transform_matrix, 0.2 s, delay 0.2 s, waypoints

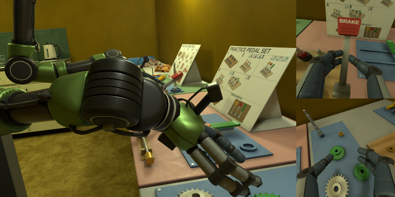R 613 -319 114, 75 -14 -65, -18 -98 0, 59, tips 0 -39 145, 12 37 146, -12 37 146. L 506 297 126, 82 18 -54, 20 -98 -2, 10, tips 0 13 144, 12 -14 146, -12 -14 146. Base. Camera 492 -644 325, -5 97 -25, 100 3 -8
right matrix: 0.635 -0.182 0.751 0.613 -0.118 -0.983 -0.139 -0.319 0.764 0.000 -0.645 0.114; gripper: 0.059; thumb: 0.000 -0.039 0.145; index: 0.012 0.037 0.146; middle: -0.012 0.037 0.146
left matrix: 0.537 0.201 0.820 0.506 0.090 -0.979 0.181 0.297 0.839 -0.024 -0.543 0.126; gripper: 0.010; thumb: 0.000 0.013 0.144; index: 0.012 -0.014 0.146; middle: -0.012 -0.014 0.146
base: 0.000 0.000 0.000

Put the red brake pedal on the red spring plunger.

right matrix: 0.635 -0.183 0.751 0.613 -0.118 -0.983 -0.139 -0.319 0.763 0.000 -0.646 0.114; index: 0.012 0.038 0.146; middle: -0.012 0.038 0.146
left matrix: 0.513 0.208 0.833 0.475 0.086 -0.978 0.191 0.401 0.854 -0.026 -0.520 0.120; gripper: 0.000; thumb: 0.000 -0.002 0.138; index: 0.012 0.001 0.140; middle: -0.012 0.000 0.140
base: 0.000 0.001 0.000
